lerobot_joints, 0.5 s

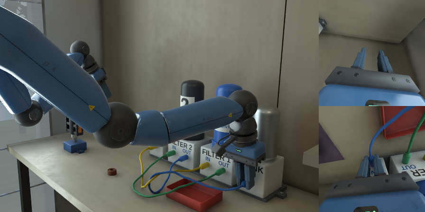R joints 11 39 62 4 -91 -21, 684 -317 58, 19 4 -98, -18 98 1, 16. L joints 21 22 117 2 -108 -9, 569 390 216, 51 15 -85, -19 98 6, 36. Torso joints 708. Base. Camera 84 -827 410, 52 83 -19, 85 -53 1
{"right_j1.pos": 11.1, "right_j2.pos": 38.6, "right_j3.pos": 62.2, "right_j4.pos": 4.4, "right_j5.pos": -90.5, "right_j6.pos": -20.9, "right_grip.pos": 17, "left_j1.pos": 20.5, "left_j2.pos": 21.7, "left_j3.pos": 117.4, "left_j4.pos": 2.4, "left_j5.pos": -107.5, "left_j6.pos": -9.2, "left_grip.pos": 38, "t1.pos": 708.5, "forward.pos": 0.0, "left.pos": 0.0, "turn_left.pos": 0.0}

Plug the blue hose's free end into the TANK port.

{"right_j1.pos": 10.2, "right_j2.pos": 44.5, "right_j3.pos": 50.7, "right_j4.pos": 4.7, "right_j5.pos": -83.1, "right_j6.pos": -20.5, "right_grip.pos": 0, "left_j1.pos": 20.6, "left_j2.pos": 21.7, "left_j3.pos": 117.4, "left_j4.pos": 2.4, "left_j5.pos": -107.4, "left_j6.pos": -9.2, "left_grip.pos": 38, "t1.pos": 708.3, "forward.pos": -0.6, "left.pos": 0.0, "turn_left.pos": -0.1}
